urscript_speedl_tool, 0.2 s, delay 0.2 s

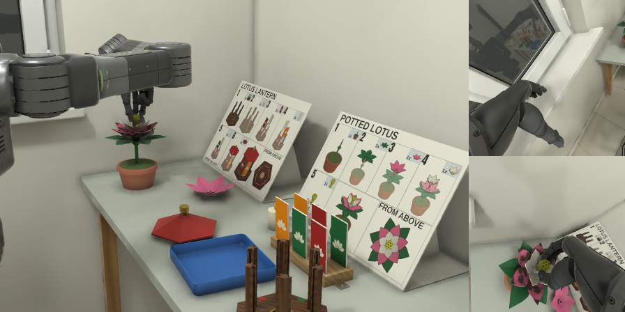R -288 377 1603, 0 100 -1, 32 1 95, 20, tips 16 30 123, 24 65 125, 6 65 125, -9 40 61, -21 39 55. L -795 235 1377, 0 100 0, 0 0 -100, 96, tips 15 12 123, 21 -106 124, 4 -106 125, -13 -107 122, -28 -104 102. Camera 591, 0 30 95, 100 0 0

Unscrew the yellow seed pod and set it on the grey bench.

speedl(in_tool([-0.001, 0.000, 0.000, -0.02, 0.04, -0.40]), a=5) # right
rq_move(242) # right
set_thumb([-0.005, 0.001, 0.000]) # right
set_index([0.000, 0.000, 0.000]) # right
set_middle([0.000, 0.000, 0.000]) # right
set_ring([0.004, 0.004, -0.008]) # right
set_little([-0.002, 0.006, -0.006]) # right
speedl(in_tool([0.001, 0.000, 0.000, 0.00, 0.00, 0.00]), a=5) # left
rq_move(0) # left
set_thumb([0.000, 0.000, 0.000]) # left
set_index([0.000, 0.000, 0.000]) # left
set_middle([0.000, 0.000, 0.000]) # left
set_ring([0.000, 0.000, 0.000]) # left
set_little([0.000, 0.000, 0.000]) # left
